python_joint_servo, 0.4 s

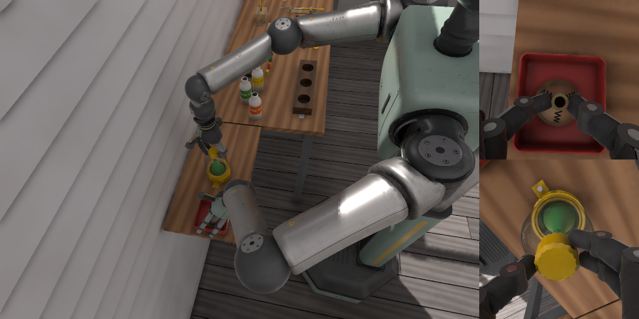R joints 86 -9 -102 42 -79 6 168, 619 39 159, 0 1 -100, 89 -45 0, 36, tips 0 -28 144, 23 17 146, 0 25 147, -23 79 145. L joints 85 45 -124 106 -32 -41 -131, 579 239 76, 55 2 -83, 4 -100 0, 10, tips 0 15 144, 23 -84 143, 0 -13 146, -23 -79 145. Torso joints 838. Base. Camera 301 589 1044, 20 -50 -84, -96 -26 -8
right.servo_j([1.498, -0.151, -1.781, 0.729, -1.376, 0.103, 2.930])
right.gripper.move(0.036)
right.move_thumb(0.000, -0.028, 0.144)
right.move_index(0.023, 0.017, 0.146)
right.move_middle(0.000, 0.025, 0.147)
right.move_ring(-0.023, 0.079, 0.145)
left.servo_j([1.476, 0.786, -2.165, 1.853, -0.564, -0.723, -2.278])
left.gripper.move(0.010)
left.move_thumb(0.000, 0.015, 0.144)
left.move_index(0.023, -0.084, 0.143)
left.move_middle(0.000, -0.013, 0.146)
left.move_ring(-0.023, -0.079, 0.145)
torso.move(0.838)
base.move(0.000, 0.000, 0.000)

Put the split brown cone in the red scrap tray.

right.servo_j([1.498, -0.151, -1.783, 0.729, -1.376, 0.103, 2.925])
right.gripper.move(0.063)
right.move_thumb(0.000, -0.042, 0.144)
right.move_index(0.023, 0.039, 0.146)
right.move_middle(0.000, 0.039, 0.147)
right.move_ring(-0.023, 0.101, 0.131)
left.servo_j([1.476, 0.787, -2.166, 1.853, -0.561, -0.721, -2.281])
left.gripper.move(0.000)
left.move_thumb(0.000, 0.009, 0.142)
left.move_index(0.023, -0.088, 0.141)
left.move_middle(0.000, -0.004, 0.143)
left.move_ring(-0.023, -0.080, 0.144)
